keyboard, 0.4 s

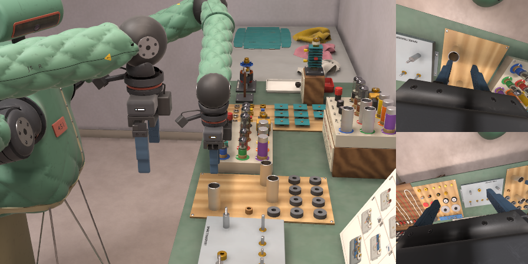R -104 446 879, 0 100 0, 7 0 100, 110. L 26 671 1232, 0 100 1, 11 -1 99, 44. Base. Camera 793, -1 42 91, 100 3 0

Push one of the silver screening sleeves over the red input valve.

R> w1 L> a2 f22 s15
